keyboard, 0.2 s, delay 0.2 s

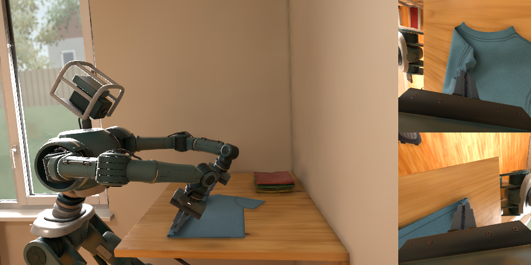R -105 416 956, -52 85 8, -84 -53 13, 4. L 8 401 1269, -53 85 8, 84 53 -12, 4. Base. Camera 451, -1 11 99, 100 6 0

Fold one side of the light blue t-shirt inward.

R> f1 j1 z2 L> f6 j1
